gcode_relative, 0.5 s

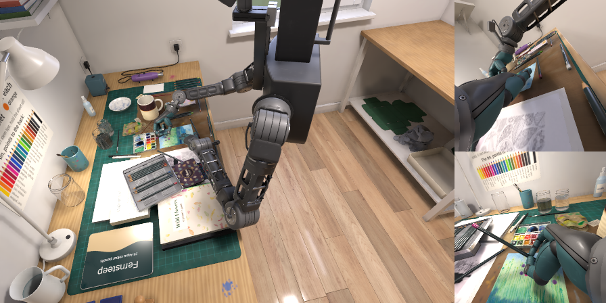R 593 -26 768, -23 67 -70, 95 32 -1, 0, tips 18 37 105, 19 53 108, 7 45 63, -10 43 56. L 424 -3 726, 19 -18 -97, -70 66 -26, 21, tips 55 -104 75, 24 -134 108, 5 -146 109, -15 -135 107. Base. Camera 23 804 1678, 18 -64 -75, -98 -22 -5

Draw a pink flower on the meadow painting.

T1 G91 G1 X1.5 Y-5.1 Z-0.5
T2 G91 G1 X0.0 Y0.0 Z0.0 A0.0 B0.0 C0.0 S6.0
